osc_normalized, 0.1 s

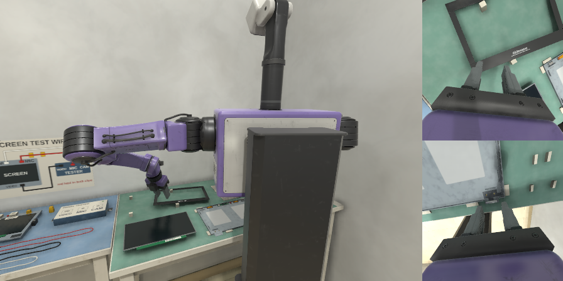R 218 -79 38, 0 0 -100, 32 -95 0, 40. L 364 400 75, 39 -16 -91, -37 -93 0, 44. Base. Camera -531 214 538, 98 -6 -21, -6 -100 1

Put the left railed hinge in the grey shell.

[0.000, -0.001, 0.024, 0.000, 0.000, 0.000, 0.15, 0.000, 0.000, 0.000, 0.000, 0.000, 0.000, 0.06, 0.000, 0.000, 0.000]
